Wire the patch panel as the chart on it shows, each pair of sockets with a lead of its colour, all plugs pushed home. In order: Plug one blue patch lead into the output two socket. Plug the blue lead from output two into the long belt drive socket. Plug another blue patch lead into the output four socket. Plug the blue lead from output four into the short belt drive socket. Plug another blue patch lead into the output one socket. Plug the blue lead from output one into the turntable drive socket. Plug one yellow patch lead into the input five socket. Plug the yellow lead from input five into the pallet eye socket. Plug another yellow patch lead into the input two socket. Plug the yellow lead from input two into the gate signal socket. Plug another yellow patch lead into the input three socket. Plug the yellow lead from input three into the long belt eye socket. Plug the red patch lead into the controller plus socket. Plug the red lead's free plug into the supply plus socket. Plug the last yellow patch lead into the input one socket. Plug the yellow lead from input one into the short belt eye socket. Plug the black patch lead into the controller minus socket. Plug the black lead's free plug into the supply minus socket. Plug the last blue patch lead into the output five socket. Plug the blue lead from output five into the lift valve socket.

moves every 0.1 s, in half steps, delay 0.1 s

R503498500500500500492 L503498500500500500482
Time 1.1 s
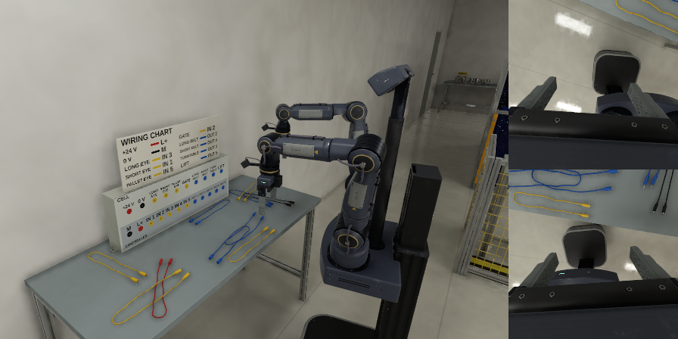C522 R532632607500600500536500593110e611571606 L514638508500600500536500593110e581573469

R500506503500494500500 L495506494502502503500
R494518509499486498475 L484516482503504508460
R484534519499476496500 L469532463505508514460
R476548528498466494460 L451546449507512520460
R466562535499452496472 L437560434510514525460
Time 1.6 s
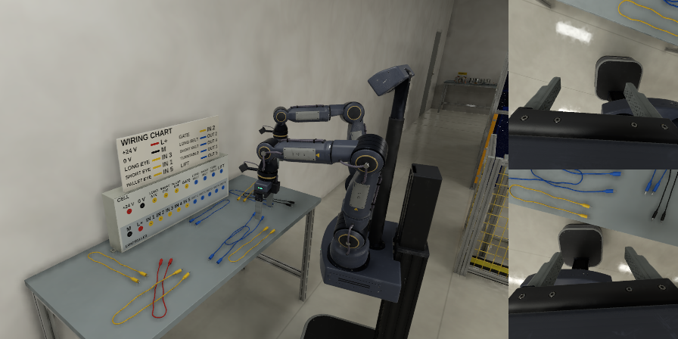C522 R529638610503600499521500598080e605572606 L507645501492600504541500591083e583573468

R461574541500444503471 L429566426516516528460
R457578543500440510500 L430564427516516528460
R456578542499440516488 L441554436513514525471
R455576540495442521500 L455542451510512520500
R455574540492444526493 L469530463506508515500
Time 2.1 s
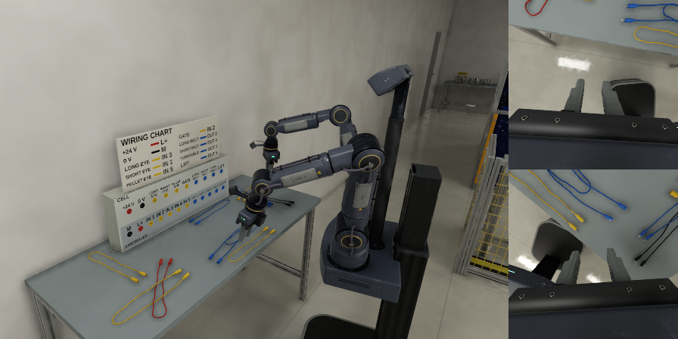C522 R517658620495600498469501595040e594576611 L491660485473594518553499585026e579573470

R457570536488448531500 L480518480504504509500
R459564532482450533495 L490508490502502506500
R460562529477450534500 L496502495
R460558527473454534500
R462554523469456535500
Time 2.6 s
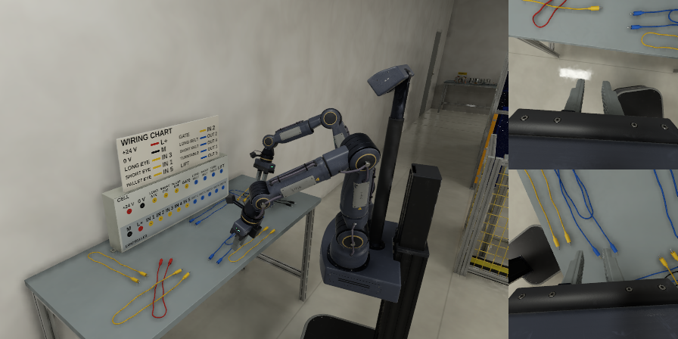C522 R506676628474593474431501572028e589585627 L488663481468593520555500584026e577573471

R467548519466460532500
R473540517466464527500
R478532514469470522497 L502500499
R485522511476478518500
R492514506482484513500
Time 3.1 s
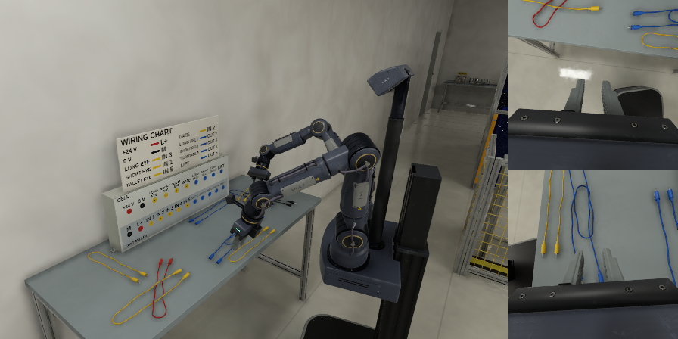C522 R499686633468575442412500548028e583603646 L488663481468593520555500584026e577573471

R497508502487490507500
R497504500
R499502498497498502500
hold
R503500500500500500500
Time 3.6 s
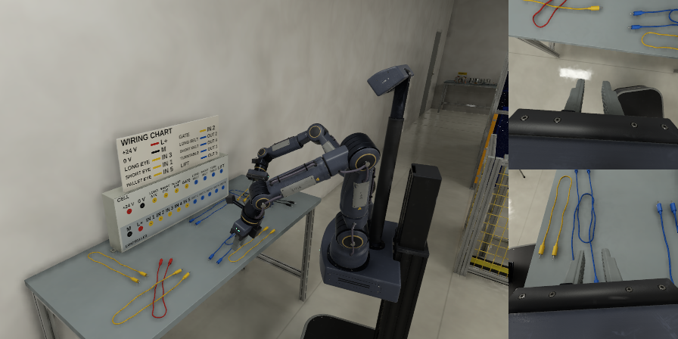C522 R498687633469570436410500544025e582608649 L488663481468593520555500584026e577573471

hold
hold
R502498499
L503498500
R503496498
L504498499
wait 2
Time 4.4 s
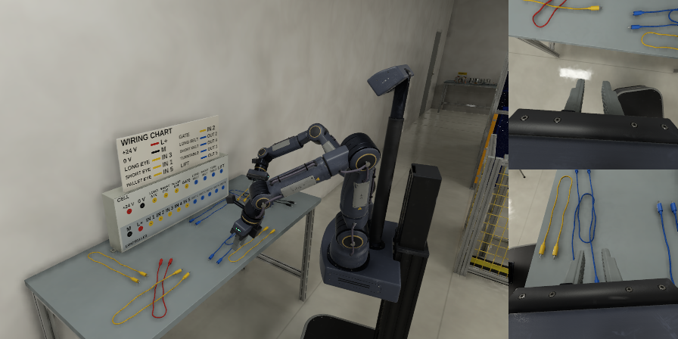C522 R498687633469571437410500544025e582608648 L488663481468593520555500584026e577573470

hold
B500501500
B503505498
L502498499 B508513494
B513523490
B518532487
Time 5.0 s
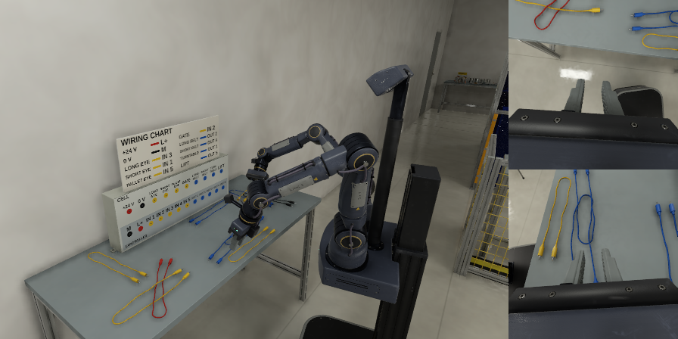C522 R496687632468571437411500545025e579608646 L483662480469593520556501583026e571573468

B523539484
B527545481
B531552478
B534557476
B536560475
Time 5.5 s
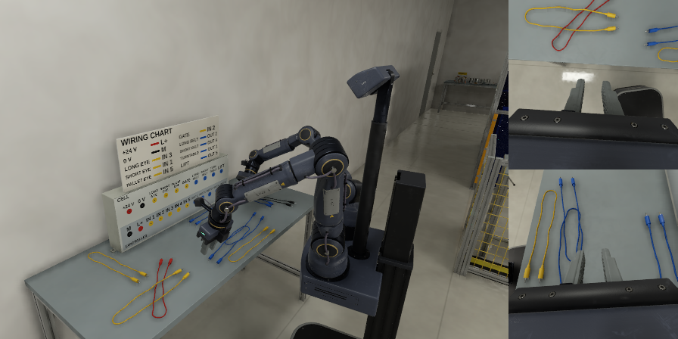C522 R480687623463571439414500552025e564608631 L456662473470593523562501579026e544573454

B536561474
B537562474
B536560475
B535558476
B532554477
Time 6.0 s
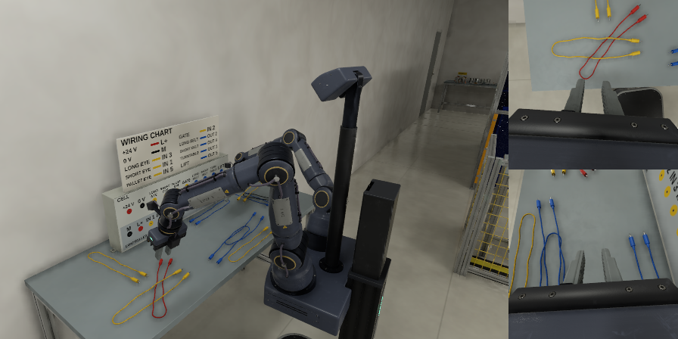C522 R459687614458571443419500559025e544608614 L422663466473593525569500573026e508573440

B529549479
B525542482
B520535485
B516528488
B510517493
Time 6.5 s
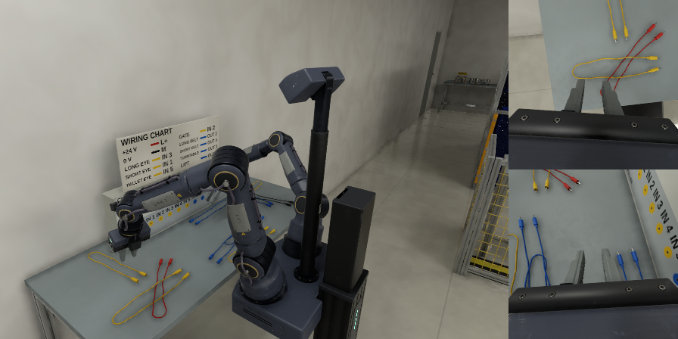C522 R445687609455571446423500564025e530608604 L399663464474593527573500568026e483573432

B505509496
hold
hold
hold
hold
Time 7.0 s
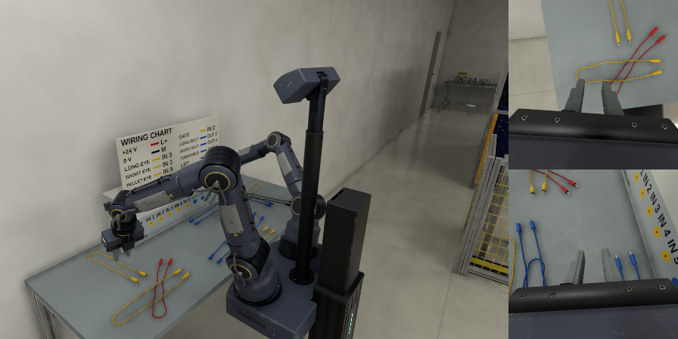C522 R444687608454571446424500565025e529608603 L397663464474593527573500568026e480573432

hold
hold
R494512508
R485530518
R473552532
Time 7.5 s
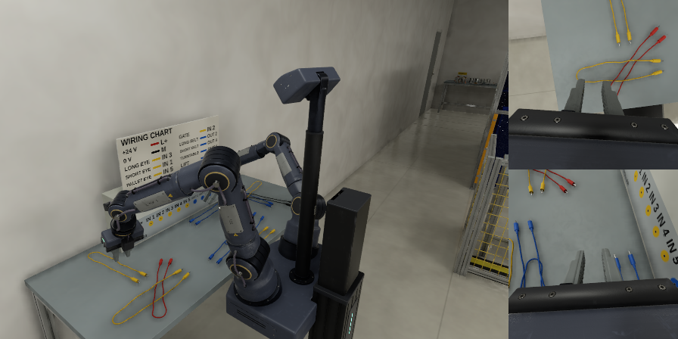C522 R442690610454571446424500564025e526611604 L397663464474593527573500568026e480573432

R465566541
R462574536
R464574524
R474558509
R482540500
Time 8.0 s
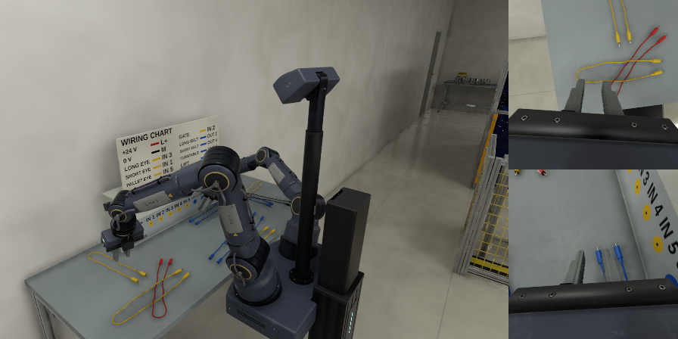C522 R433708618455571446423500564025e516630608 L396663464474593527573500568026e480573432

R490522497
R495512496
hold
hold
hold
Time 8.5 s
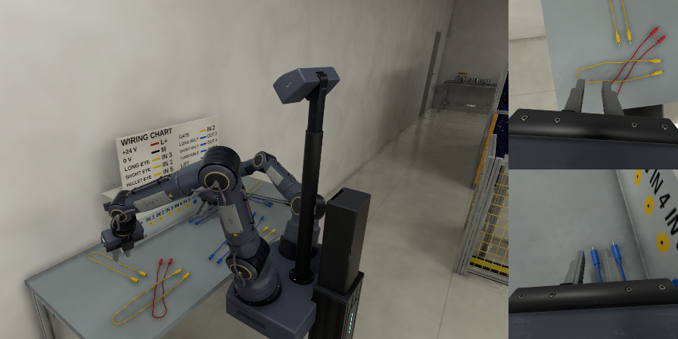C522 R431711617454571446424500565025e514633608 L397663464474593527573500568026e480573432

R498510496
R494522495
R492536494
R494540495500502500500
R498536496
R500522500
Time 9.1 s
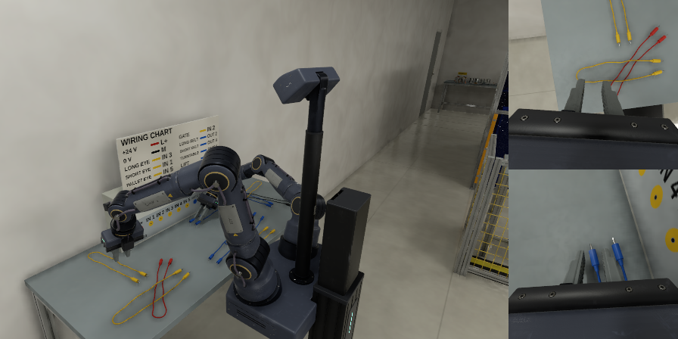C522 R430719616454571446424500565025e512639608 L396663464474593527573500568026e480573432

R501510498
R501504498
hold
R503498500500500500475
hold
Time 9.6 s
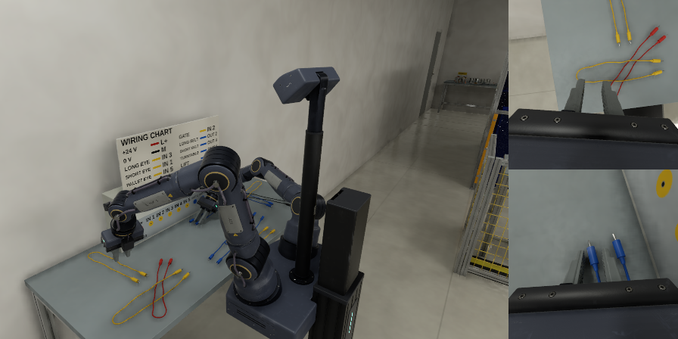C522 R429721616454571446424500565025e512641608 L396663464474593527573500568026e480573432

hold
hold
hold
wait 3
R501482498
R504464498500502500500
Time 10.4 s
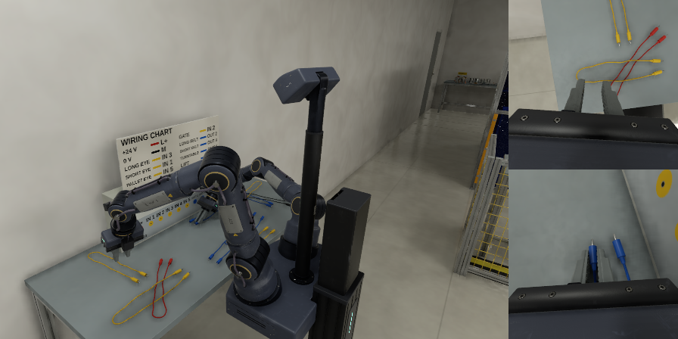C522 R429721616454571446424500565011e512640608 L396663464474593527573500568026e480573432

R511446496500508500500
R522440495500516500500
R535450496499528502500
R546466495499538502500
R560476493500548500500
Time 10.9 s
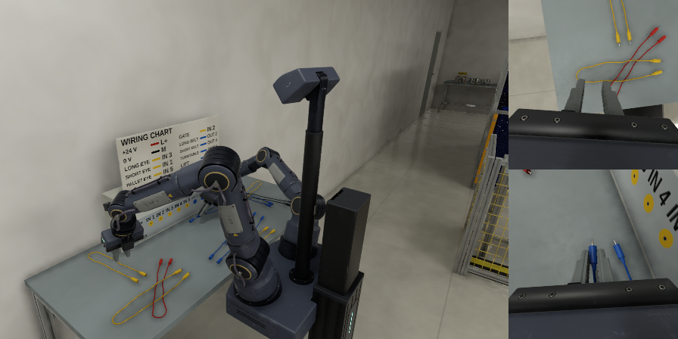C522 R435709615446570454435500576011e524622609 L396663464474593527573500568026e480573432

R567478491500552500500e578418487
R566480496500556500500
R560484503498558499500
R548484511498558499500
R537486521500558500500
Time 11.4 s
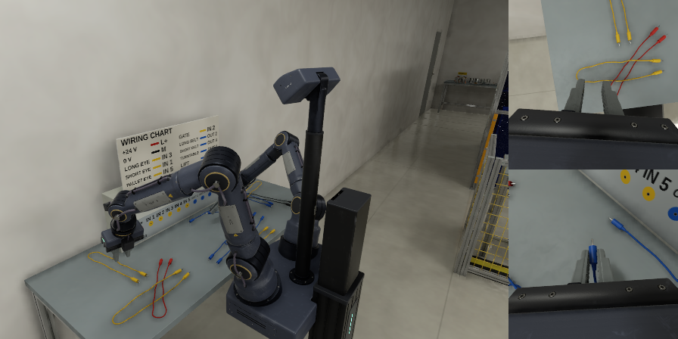C522 R449704615432570481474500596011e540607606 L397663464474593527573500568026e480574432

R524486531501558498500
R515488541500558500500
R504488548500558500500
R498490553500558500500
R483490554500552500500e481522513
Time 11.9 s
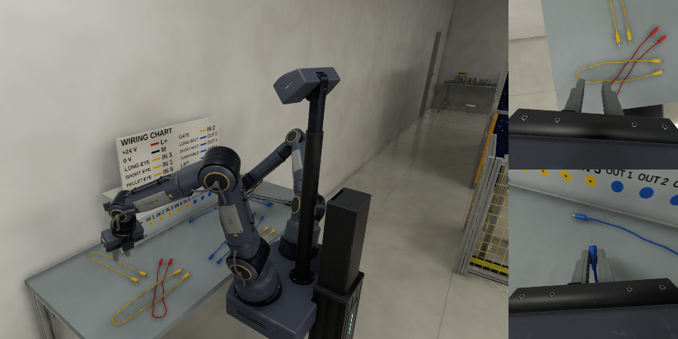C522 R454701625433571521530501595011e551606607 L397663464474593527573500568026e480574432

R473494553500542500500
R463500553501530498500
R456504549503520500500
R461502538502510501500
R472500524e476516504
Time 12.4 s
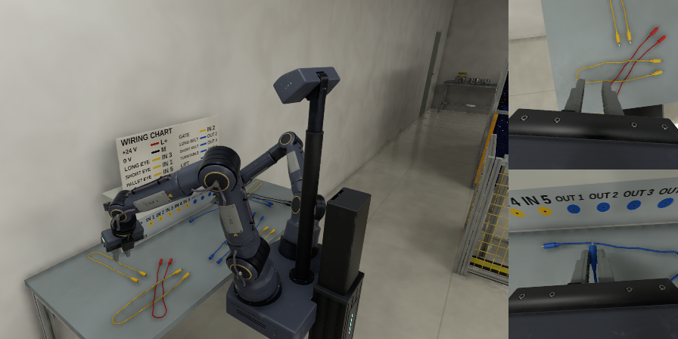C522 R445701639442571540557500582011e540611609 L396663464474593527573500568026e480573432

R484500513500502500500
R492500506
hold
R500498500
hold
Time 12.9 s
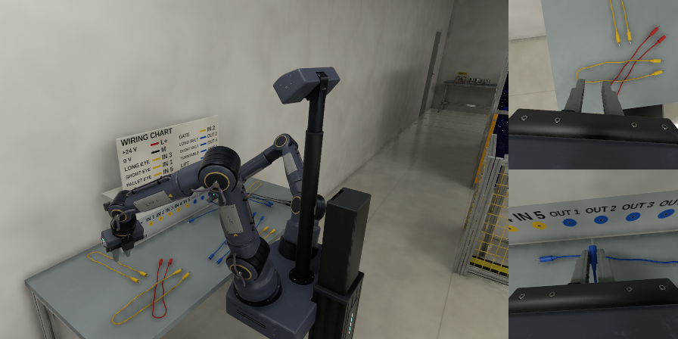C522 R442702641443571541558500581011e538612609 L397663464474593527573500568026e480573432

hold
R501504511
R499508526502500501500
R494510532
R490506531
R485504524
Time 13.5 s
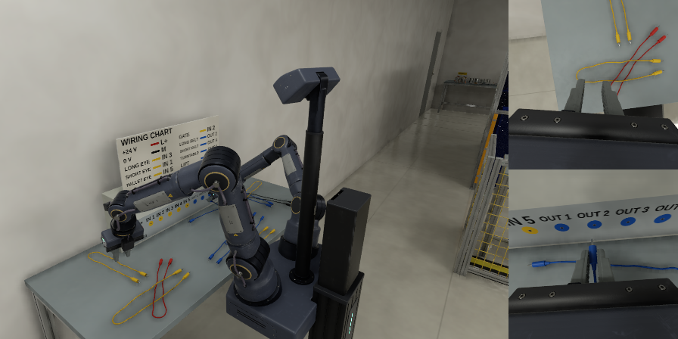C522 R440704647442571541558500582011e536615610 L397663464474593527573500568026e480573432

R486500517
R485498511
R488498508
R491498508
R491498508
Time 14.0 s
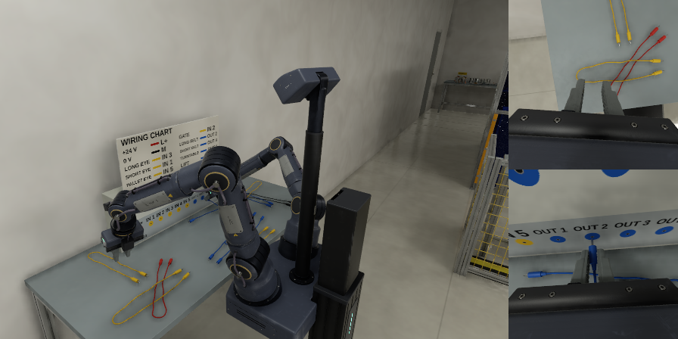C522 R437704651442571541558500581011e532616609 L396663464474593527573500568026e480573432

R489496507
R488496508502500501500
R487496510502500504500
R484496513503500505500
R484494513
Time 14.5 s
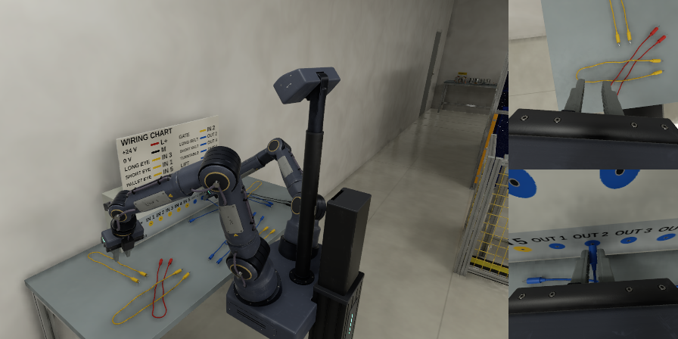C522 R435704652442570541558500581011e530618609 L397663464474593527573500568026e480573432

R483494514503500505500
R485494511
hold
hold
R495496506
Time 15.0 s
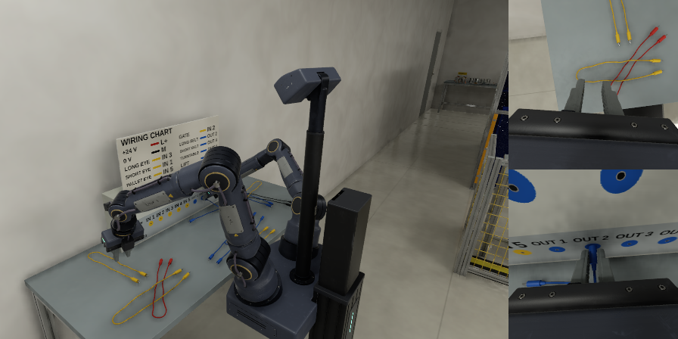C522 R434704653442570541558500581011e529618609 L397663464474593527573500568026e480573432

R499496502503500503515
R500496500
hold
hold
hold
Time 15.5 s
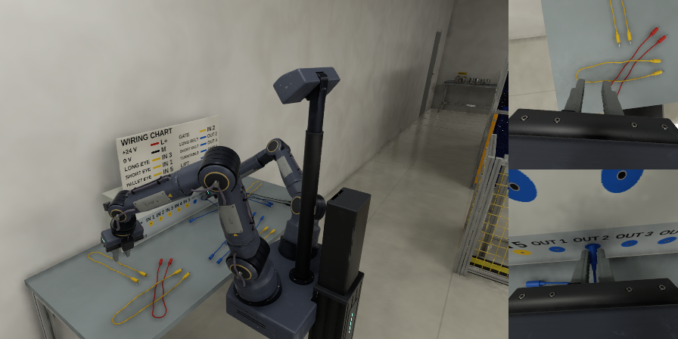C522 R433704653441569542558500581022e529618609 L396663464474593527573500568026e480573432

hold
R504496498
R514486493
R525472482e527478499
R544462469
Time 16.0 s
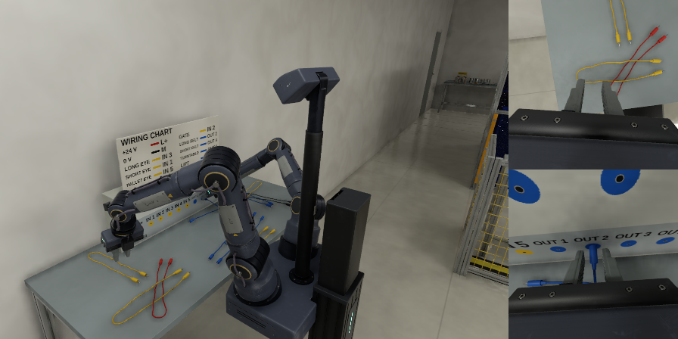C522 R436701652441569542558500581026e532616609 L396663464474593527573500568026e480573432

R556464458500502500500
R549474455500508500500
R530484455500518500500
R503496459500530500500
R482504462498542499500
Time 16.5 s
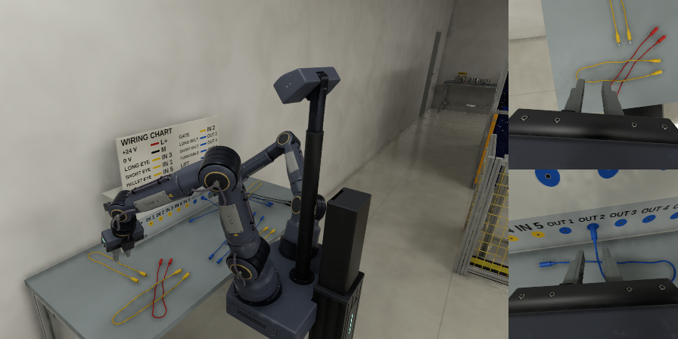C522 R445696641446568549567500574026e539609607 L397663464474593527573500568026e480573432

R465512458498554499500e417530490
R458514457498560499500
R456516453498564499500
R457516451498566499500
R456518450498564499500
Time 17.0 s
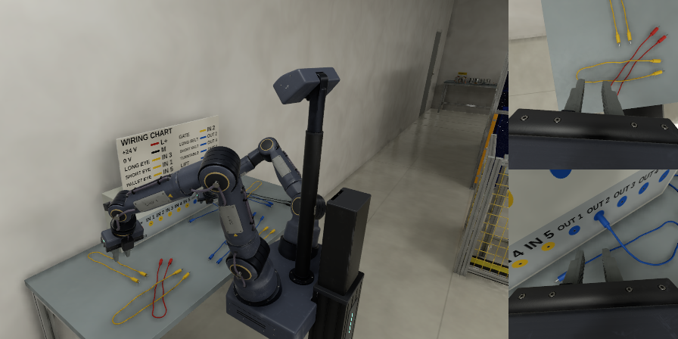C522 R434700630478570568595500530026e513618601 L396663464474593527573500568026e480574432

R456520453500560500500
R460528464500552500500
R461536475500542500500
R471534491500524500500
R479530500499512502500
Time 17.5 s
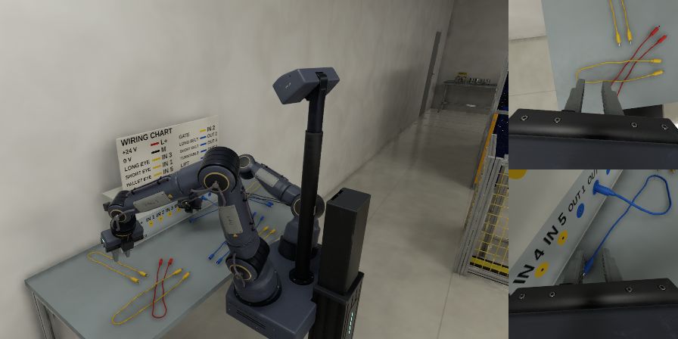C522 R423707622508571570599500489026e491635587 L396663464474593527573500568026e480574432

R489518507
R495512506
hold
hold
hold
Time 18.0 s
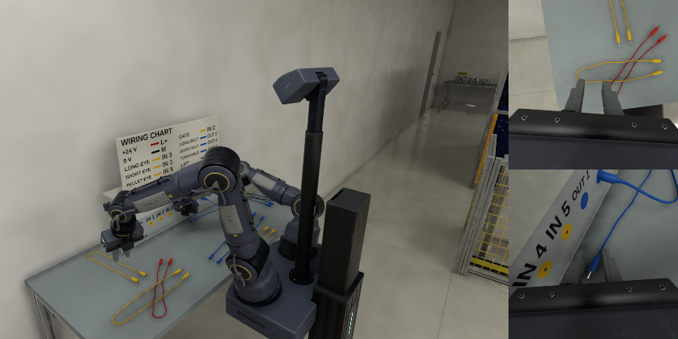C522 R421710623509571570599500487026e489638586 L396663464474593527573500568026e480574432

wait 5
R502512501
R502526501500502500500
R503538500
R501542498500502500500
R501536498
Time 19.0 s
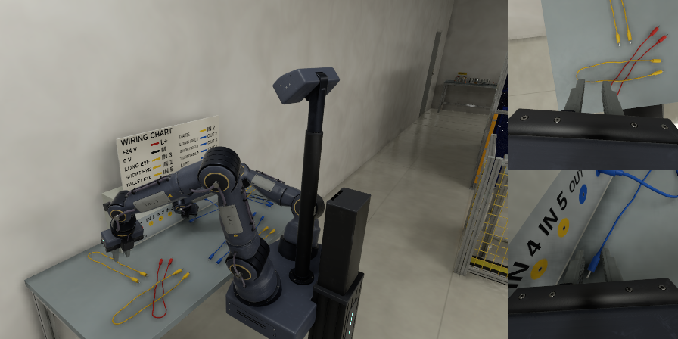C522 R421716623510571570599500487026e487643585 L396663464474593527573500568026e480574432

R501526498
hold
hold
hold
R503500500500500500474
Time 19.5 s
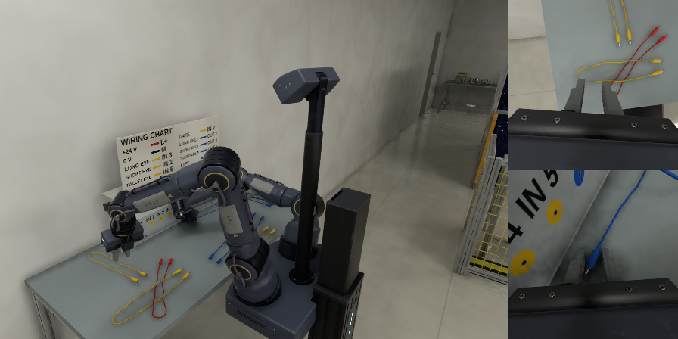C522 R421721623510571570599500486026e486646584 L396663464474593527573500568026e480574432

hold
hold
hold
hold
hold
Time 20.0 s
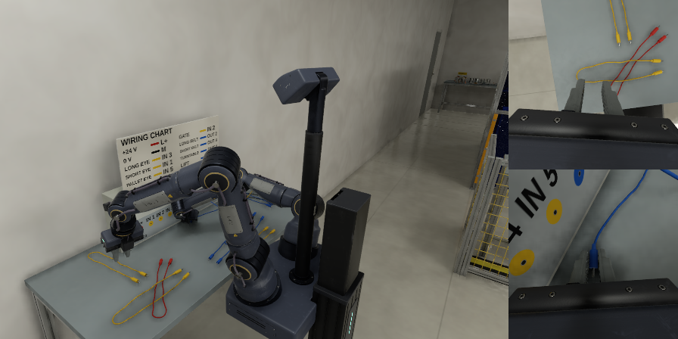C522 R421721623510571570599500486011e486646584 L396663464474593527573500568026e480574432

hold
hold
hold
hold
R502498501
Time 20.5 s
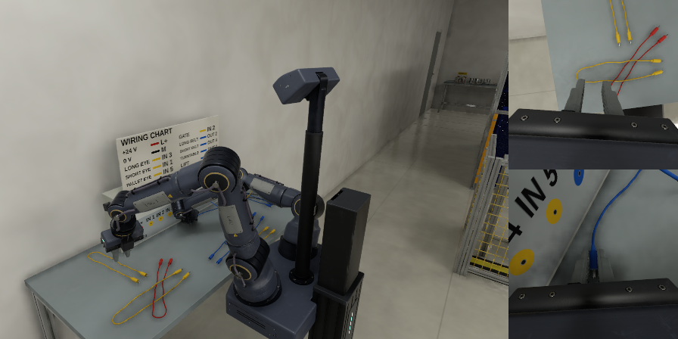C522 R421721623510571570599500486011e486646584 L396663464474593527573500568026e480574432

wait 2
R512486492
R524474484
R540466474500504500500
R552468466500510500500
R566474456500518500500e520466517
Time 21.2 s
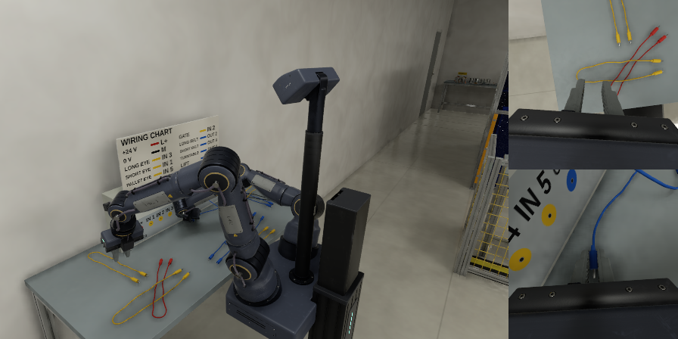C522 R427716619511571570599500485011e490637587 L396663464474593527573500568026e480574432

R575484448500526500500
R579494446498532499500
R582496446498534499500
R582498446501534498500
R582498443501534498500
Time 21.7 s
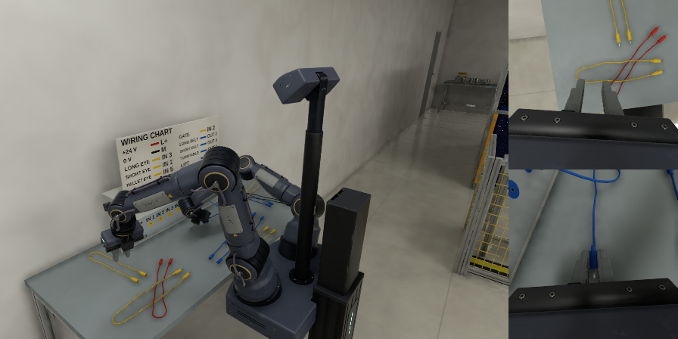C522 R445713606527571565592500462011e494632590 L396663464474593527573500568026e480573432

R579500443500534500500
R572504448498532499500
R556518461498524499500
R536530476500516500500
R519534487500508500500
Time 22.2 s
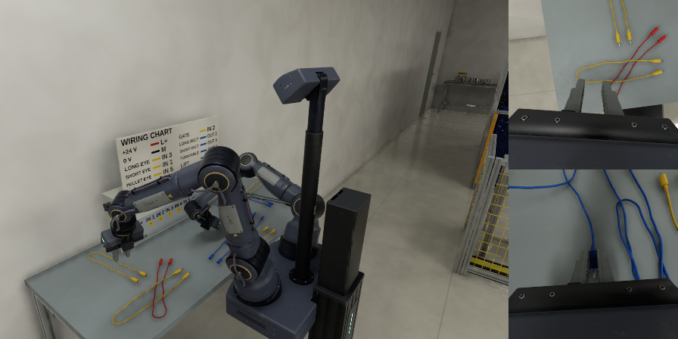C522 R461715595541571557581500441011e495631591 L396663464474593527573500568026e480573432

R507528495500504500514
R503516500
hold
R503500500
hold
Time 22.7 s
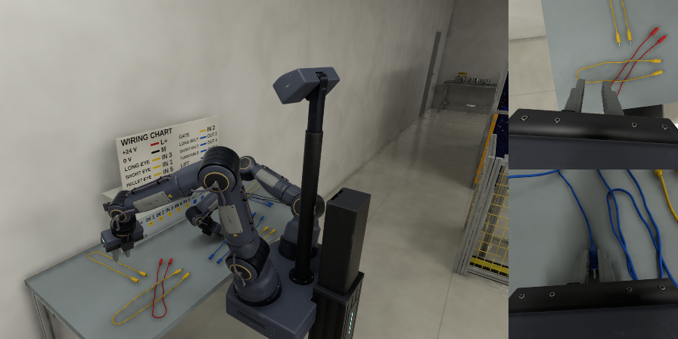C522 R464721593544570556579500438025e494634591 L396663464474593527573500568026e480573432

hold
hold
hold
R501496498e503504505
R500482497
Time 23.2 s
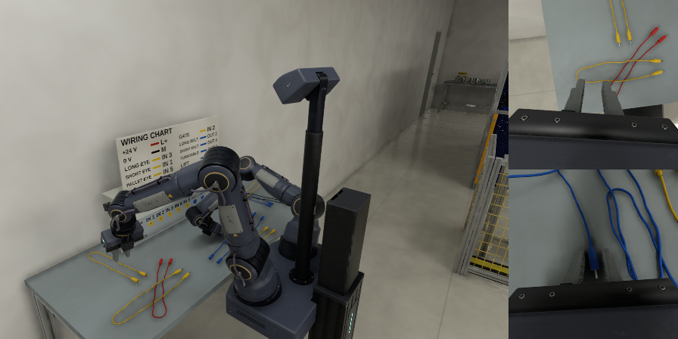C522 R464721593544570556579500438025e494635592 L396663464474593527573500568026e480573432

R498466496
R497448495
R496440492e507454488
R498446493e503458484
R500464494e503468487
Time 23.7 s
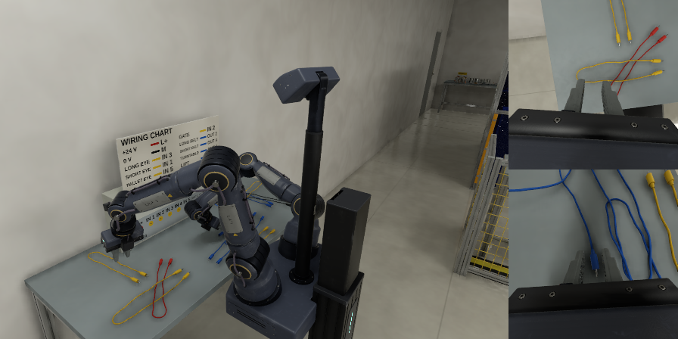C522 R462710592543571556579500438025e496626590 L396663464474593527573500568026e480573432

R500478497e501480490
R500486500
R501492498
hold
hold
